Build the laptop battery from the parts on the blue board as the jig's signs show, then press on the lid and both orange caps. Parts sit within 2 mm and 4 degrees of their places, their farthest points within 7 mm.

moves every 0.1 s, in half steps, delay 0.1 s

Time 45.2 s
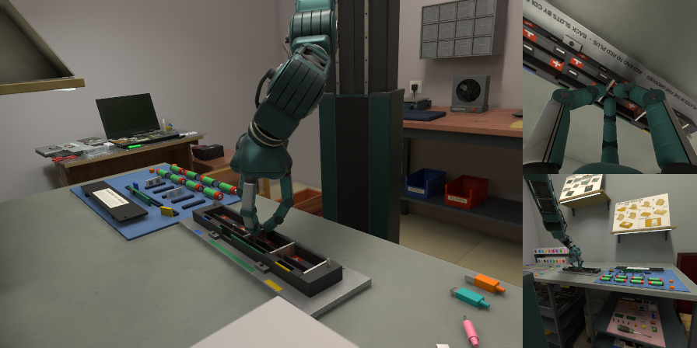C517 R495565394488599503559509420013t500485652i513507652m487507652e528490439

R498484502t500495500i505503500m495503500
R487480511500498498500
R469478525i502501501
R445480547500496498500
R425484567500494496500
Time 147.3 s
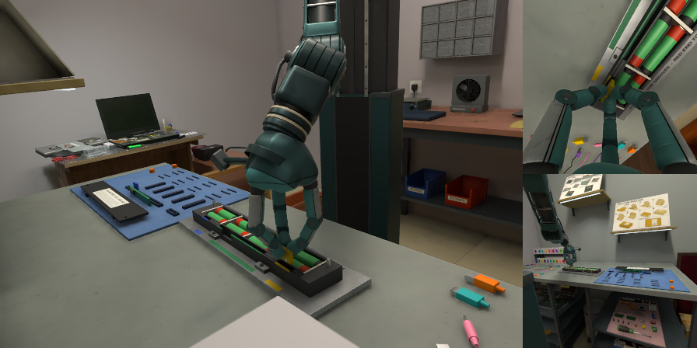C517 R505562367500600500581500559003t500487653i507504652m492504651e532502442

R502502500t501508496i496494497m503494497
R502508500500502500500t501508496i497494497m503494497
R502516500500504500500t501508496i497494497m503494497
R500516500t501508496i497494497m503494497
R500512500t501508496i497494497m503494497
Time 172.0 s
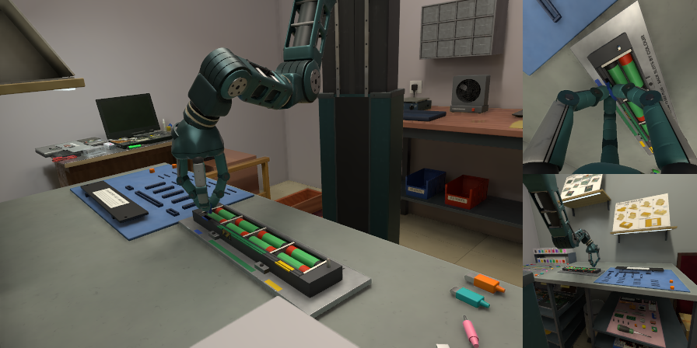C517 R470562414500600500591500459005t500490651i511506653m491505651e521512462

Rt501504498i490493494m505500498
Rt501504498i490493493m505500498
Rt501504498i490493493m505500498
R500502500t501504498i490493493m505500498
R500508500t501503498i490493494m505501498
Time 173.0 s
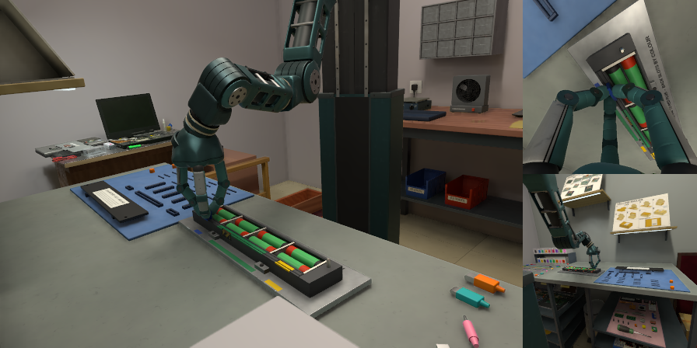C517 R470565414500600500592500460005t500490652i511506652m491505652e521513463

Rt501503498i490493494m505501498
Rt501503498i490493494m505501498
Rt501503498i490493494m505501498
Rt501504498i490492494m505501498
Rt501503499i492494496m504501499
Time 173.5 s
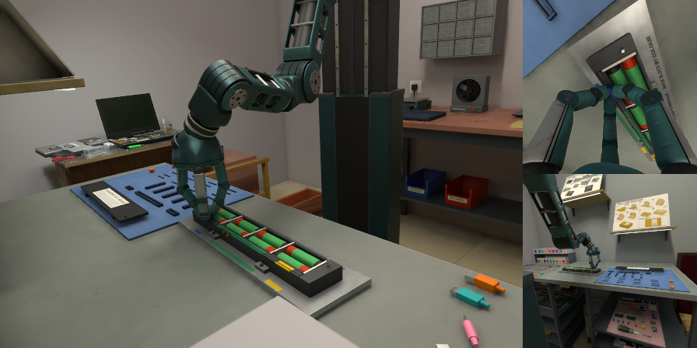C517 R470566414500600500592500460005t500490651i511506652m491505651e521513463

R500498500t500501500i497498499m501500500
Rt500499500i501500500m499500500
R500498500t500498500m499501500
Rt500498500i501501499m498501500
Rt500497500i501501499m497502500
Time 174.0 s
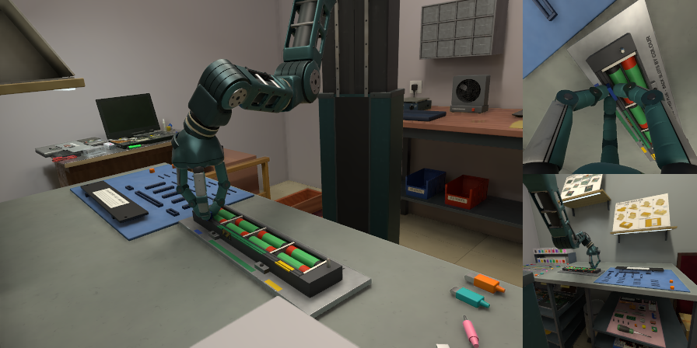C517 R470565414500600500592500460008t500489652i513507653m490506652e521513463

hold
Ri501501500
Rt500499500
Rt500498500m499501500
Rt500498501m499501501
R500496500t500493501i504502500m495503501
R500486500t500489501i509505501m490506501
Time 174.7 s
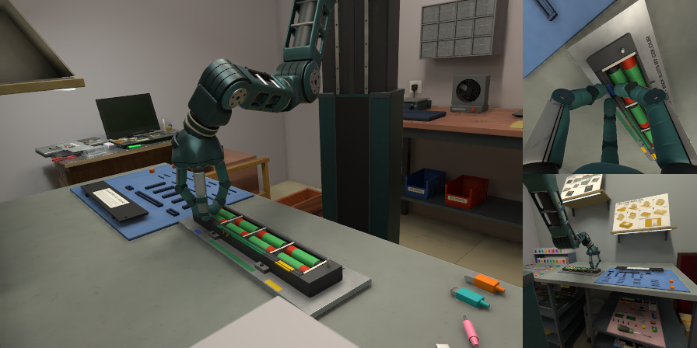C517 R470565414500600500592500460014t500485652i514508652m487507652e521513463

R493478505t500484500i513508500m486508500
R481474514t500483500i516509500m484509500
R461474526t500482500i516510500m483510500
R436476542t500482500i517510500m483510500
R414482556500498500500t500482500i516510500m484510500
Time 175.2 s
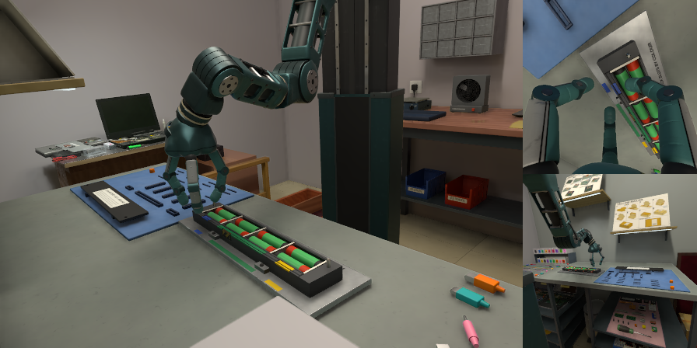C517 R463559418500600500592500460061t500460653i533519653m467519653e517512464

R403490565t500482500i516510500m484509500
R399496568t500487500i513507500m487507500
R399498568
R401500567502498500500
R399500566
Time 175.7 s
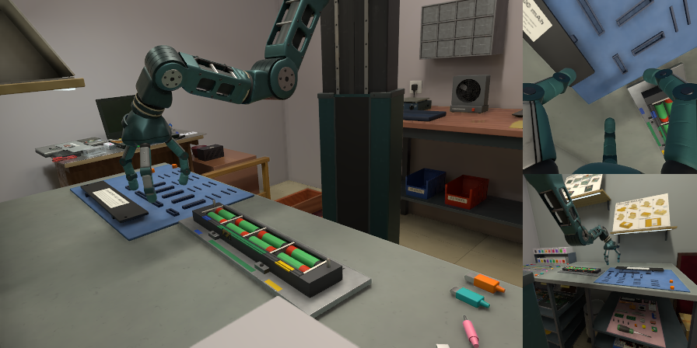C517 R439557434500600500592499461104t500440653i552530653m448530653e506509469

R399500566
R399500566
R403500565500498502500
R408498561
R423498551
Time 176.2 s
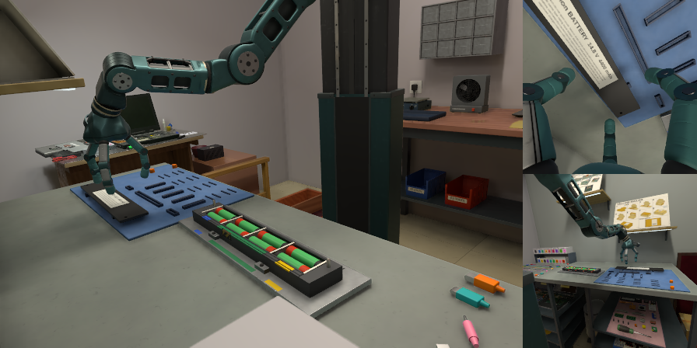C517 R412557453501600500593499462106t500439653i553531653m447531653e488499473

R446498535
R470500519
hold
hold
hold
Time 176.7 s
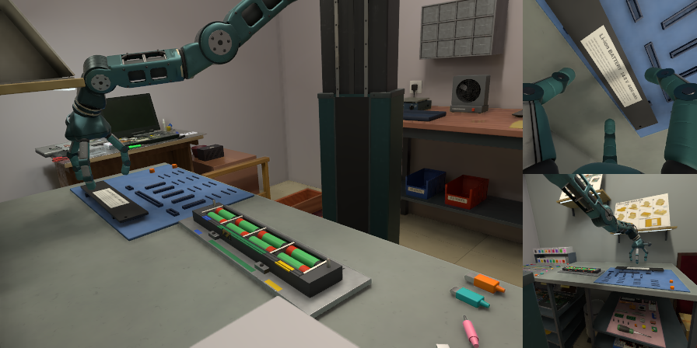C517 R399557462501600500593500462106t500439653i553531653m447531653e476488476

R500500500
R500504500
R500516500e502520502
R500530500e502538502
R500538500e502544502
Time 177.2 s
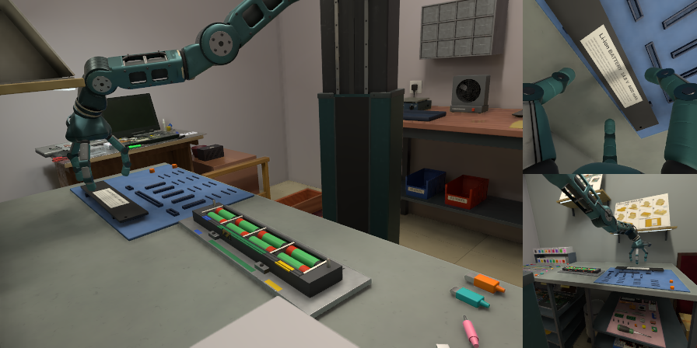C517 R399560462500600500593500462106t500439653i553531653m447531653e477492476

R498534500e500536500
R500522500e500522500
R500506500
hold
hold
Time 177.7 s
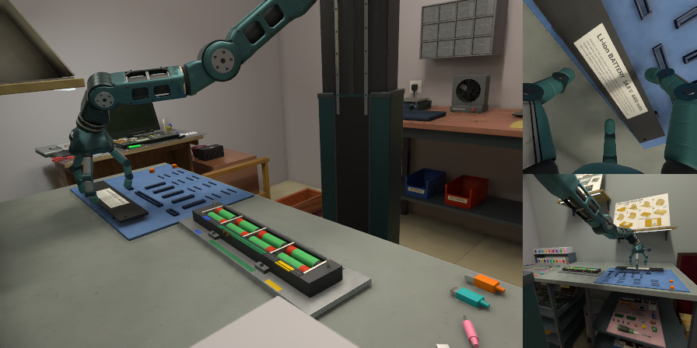C517 R399566462500600500593500462106t500439653i553531653m447531653e477497476

hold
hold
R500514500t500507500i496498500m504498500
R500526500
R500526500m504498500
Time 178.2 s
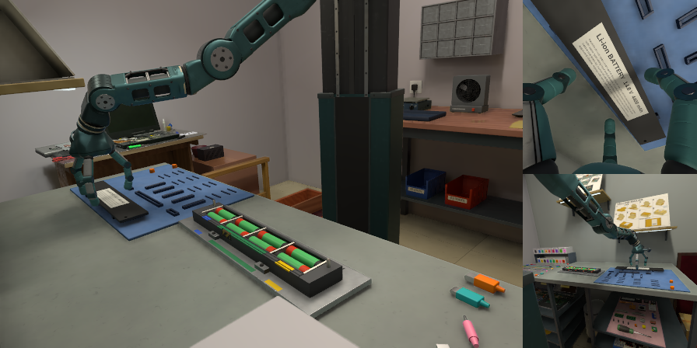C517 R399568462500600500593500462101t500442653i552530653m448530653e476497476

R500520500t500501500i496498500m504498500
R500510500i496498500m504498500
Ri496498500m504498500
R500502500t500502500i496498500m504498500
Rt500503500i496498500m504498500
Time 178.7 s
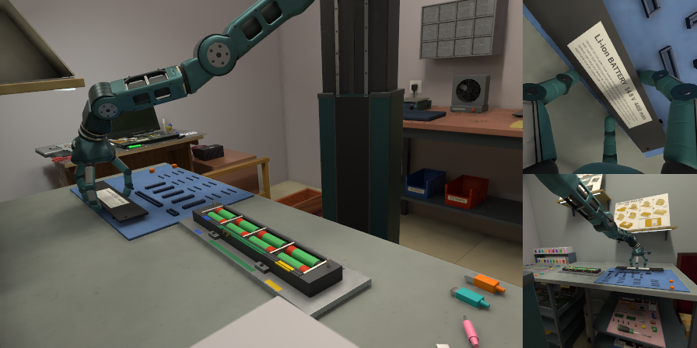C517 R399571462500600500593500462091t500445653i547527653m454527653e475494475

Rt500504500i496498500m504498500
Rt500505500i496498500m504498500
Ri500500499m500500499
Rt500505500m499500500
Rt500505500
Rt500505499
Rt500505499i499500500
Rt500502499i496498500m503498499
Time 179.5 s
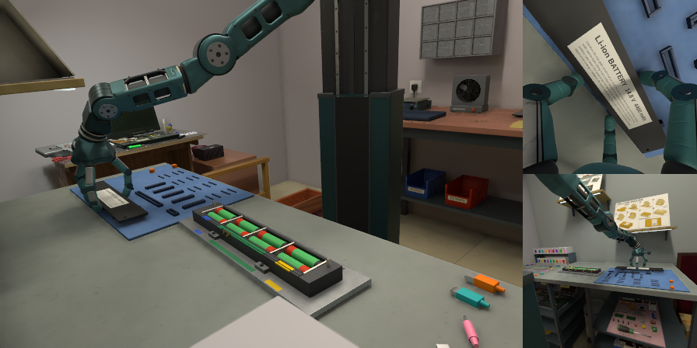C517 R399572462500600500593500462084t500453653i546527652m455526653e475494475

Rt500504499i491495500m508495499
Rt500508499i486492499m512493498
Rt500509499
Rt500510499i485492498m510494499
hold
R500498500i486492498m508496499
R500488500e504494502
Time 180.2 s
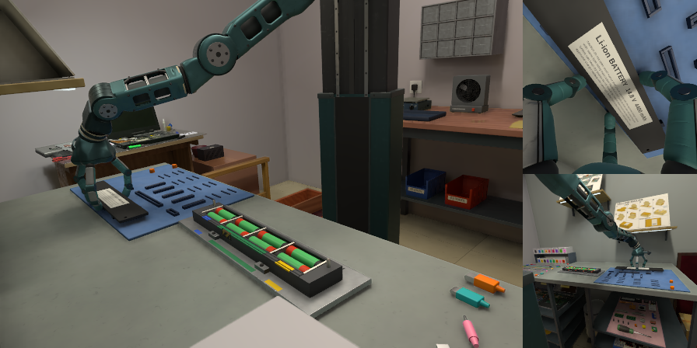C517 R399572462500600500593500462077t500456652i545526652m461522652e475494475

R502472500m507497499e504478502
R500460500e502464502
R500458500m508497499e502464502
R502464500m508497499e500464500
R502480500m508498499e500472500
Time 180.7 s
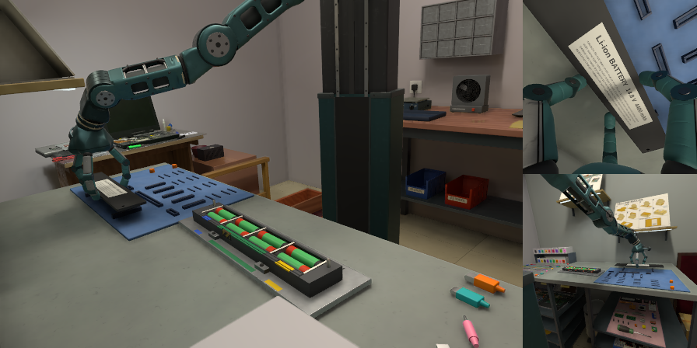C517 R399564462500600500593500462077t500456652i545526652m462522652e475488475

Rm508498499e498486500
Rm508495498
hold
hold
R511488487498504502500
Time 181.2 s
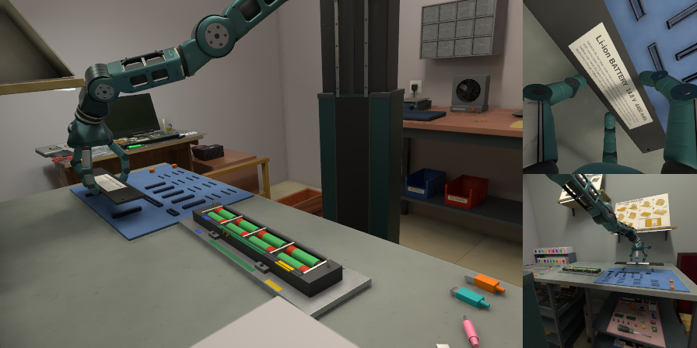C517 R399562462500600500593500462076t500457652i546526652m462522652e475484475

R525478470498510504500
R547470448497518508500
R565466428495526510500
R575470413493532511500
R576474405491534511500
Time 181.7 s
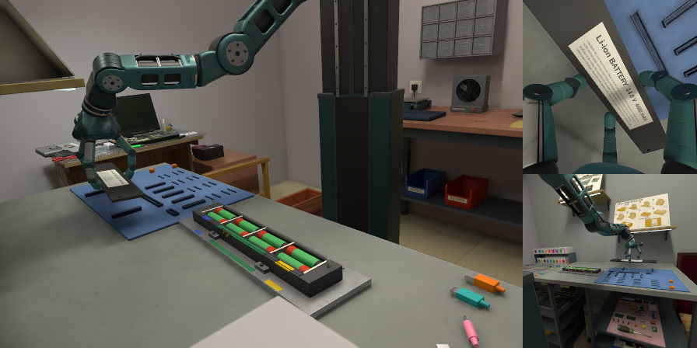C517 R408555451494600498587504450076t500457652i546526652m463522652e486496472

R576478401487536509500
R572480401483538508500
R570480400481538506500
R568480400480538504500
R566478398478538502500
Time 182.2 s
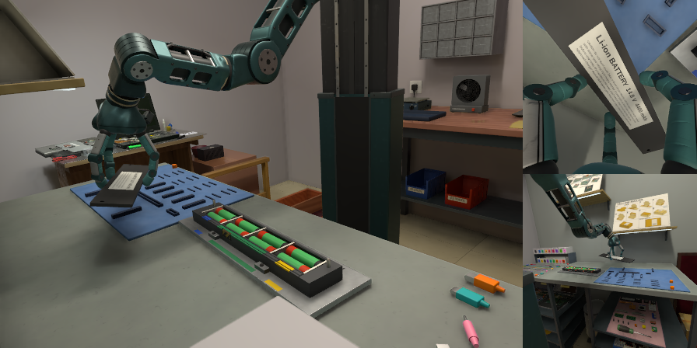C517 R428549424482598489564503423076t500457652i546526652m463522652e499500460

R566478398474540499500
R566478398472542497500
R566480400471542493500
R568480400469544489500
R568480402469548485500
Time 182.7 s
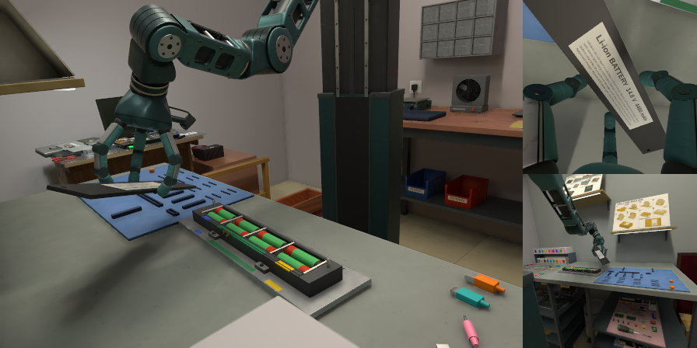C517 R448543392475593472526478406076t500457652i546526652m463522652e505492444

R570480406468552481500
R569482416468554477500
R563488430471556471500
R558492443473556469500
R552496461477556468500
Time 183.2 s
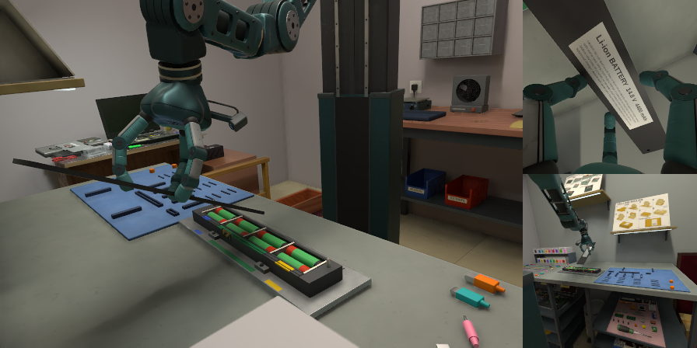C517 R465539370475588460477455414076t500457652i546526652m463522652e507484436

R547502476483556464500
R543508494489558465500
R539514510493560465500
R536520526499560466500
R534522538505560466500
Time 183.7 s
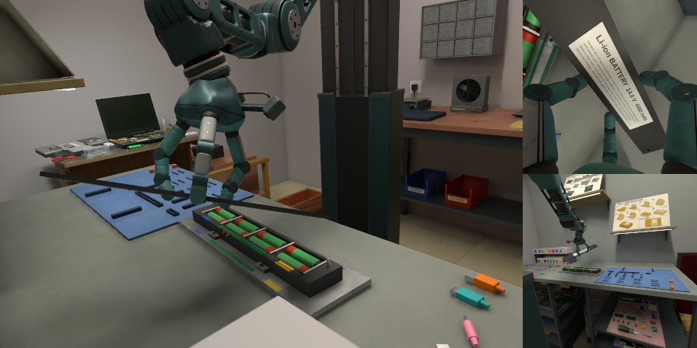C517 R479540365480590461424461449076t500457652i546526652m463522652e508486437

R533528550509560467500
R532534559513560469500
R533538568519560474500
R533542572522560476500
R531546571522558478500
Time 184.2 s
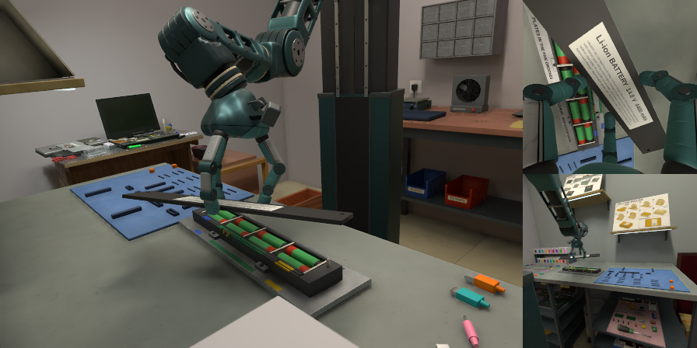C517 R490550382491598482400492505076t500457652i546526652m463522652e512501450

R530548565522552482500
R521542548517538490500
R513534531513524495500
R507524515
R502514504
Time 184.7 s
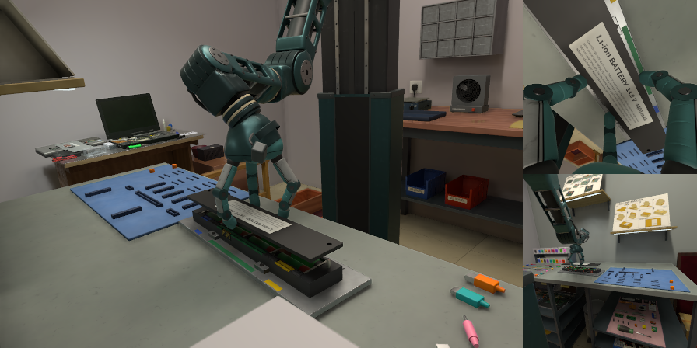C517 R496561396500600500409500540076t500457652i546526652m463522652e516508458

R500506500500500500500
hold
hold
hold
R498500500
hold
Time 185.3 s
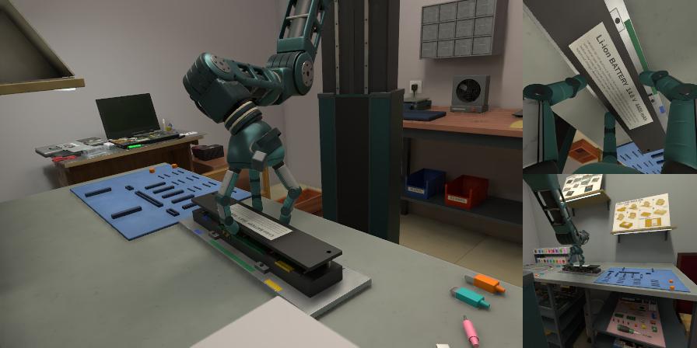C517 R496563396500600500409500541076t500457652i546526652m463522652e516508458

R498506500
R500514500
R500516500
R500514500
R500510500
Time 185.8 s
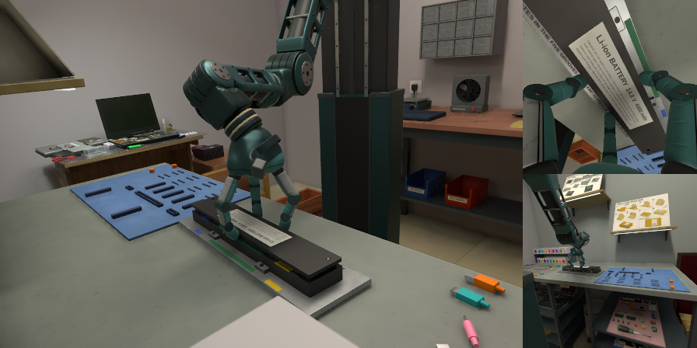C517 R496566396500600500409500541076t500457652i546526652m463522652e516508458

R500506500
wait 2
R500500500t500505499i489494499m505497499
Rt500502500i496498500m502499500
R500502500t500499500i501500500m499500500
Rm499501500
Rt500498500i501501500m498501500
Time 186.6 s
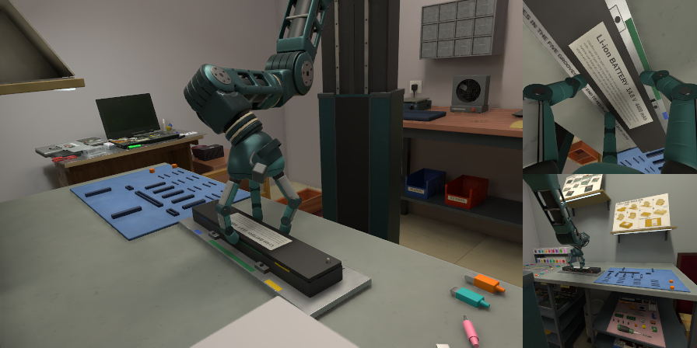C517 R496567396500600500409500541079t500456652i548527652m461522652e516508458

Rt500497500i502501500m498501500
Rt500492500i504503500m494504500
Rt500487500i508504500m488507500
Rt500490500i505503500m491505500
Rt500495500i501501500m495503500
Ri498499500
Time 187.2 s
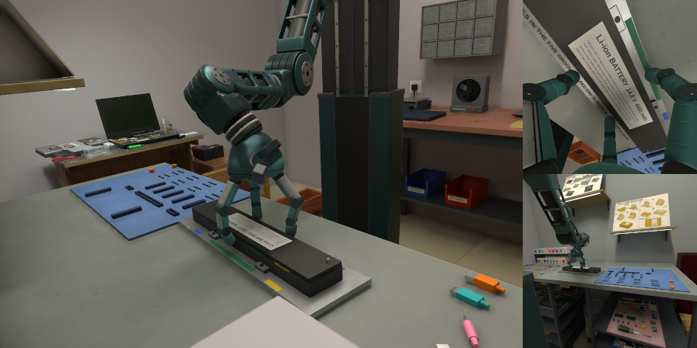C517 R496567396500600500409500541099t500444653i554531652m452528652e516508458

R500498500i497498500
R500496500i496498500
R500490500
R498484500
R492482495
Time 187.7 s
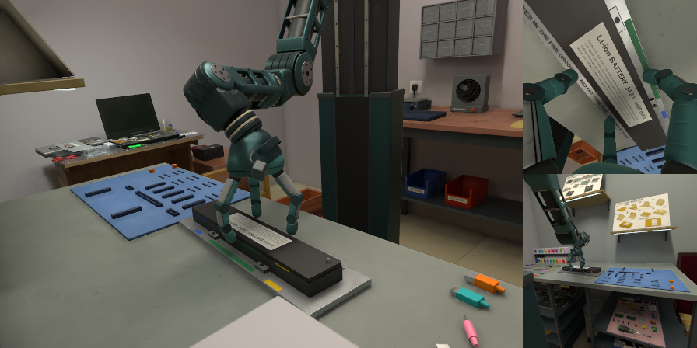C517 R496565396500600500409500540098t500443653i550529652m451528652e516508458

R483484486
R472492479
R464498474
R470502477
R481506486
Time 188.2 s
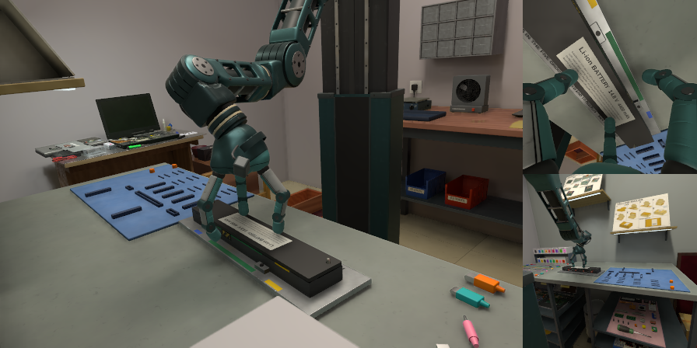C517 R489563391500600500409500541097t500443653i550529652m451528652e511503453

R492512495
R498514500
R502516504m500500501
R501524506
R501528506
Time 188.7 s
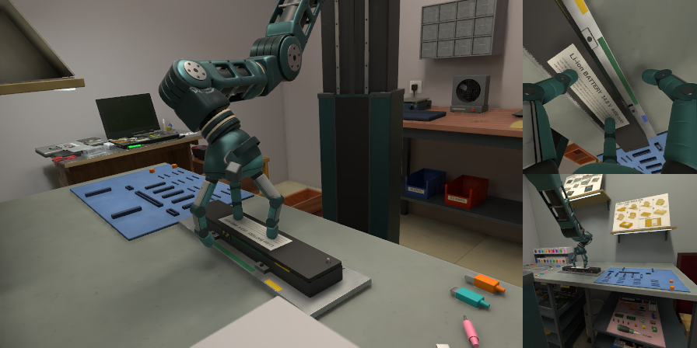C517 R487564390500600500409500541098t500443652i550529652m451528651e509499450

R503530506500500500500
Rm500500502
hold
hold
R502522504
R502514502
